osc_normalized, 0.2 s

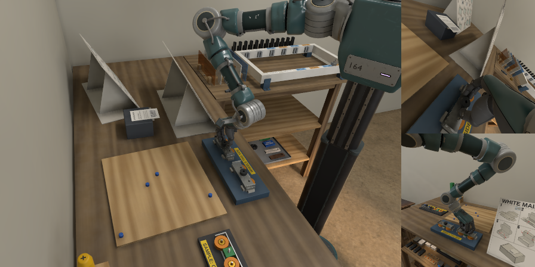R 223 -343 62, -1 0 -100, -41 -91 1, 29, tips 15 25 124, 24 69 125, 6 69 125, -10 40 65, -22 40 58. Base. Camera 968 119 754, -63 -49 -60, -64 77 4

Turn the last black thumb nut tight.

[0.000, 0.000, 0.000, 0.000, 0.000, 0.000, 0.44, 0.000, 0.011, 0.000, -0.001, -0.013, 0.000, 0.000, -0.013, 0.000, 0.000, 0.000, 0.000, 0.000, 0.000, 0.000, 0.000, 0.000, 0.000]
